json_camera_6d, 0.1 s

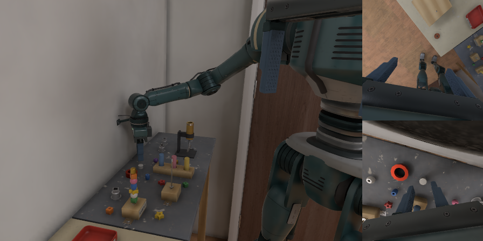R -158 134 920, -2 96 27, -25 -27 93, 38. L 136 -31 250, -3 96 28, -40 -27 88, 110. Base. Camera 445, 3 -96 -28
{"right": {"position": [-0.158, 0.134, 0.920], "rotation": [-0.968, 0.049, -0.247, -0.251, -0.267, 0.930], "gripper": 0.038}, "left": {"position": [0.136, -0.031, 0.250], "rotation": [-0.916, 0.086, -0.392, -0.400, -0.267, 0.877], "gripper": 0.110}, "base": [0.000, 0.000, 0.000]}

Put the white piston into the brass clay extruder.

{"right": {"position": [-0.159, 0.145, 0.924], "rotation": [-0.968, 0.049, -0.246, -0.250, -0.268, 0.930], "gripper": 0.038}, "left": {"position": [0.136, -0.031, 0.250], "rotation": [-0.916, 0.086, -0.392, -0.400, -0.267, 0.877], "gripper": 0.110}, "base": [0.000, 0.000, 0.000]}
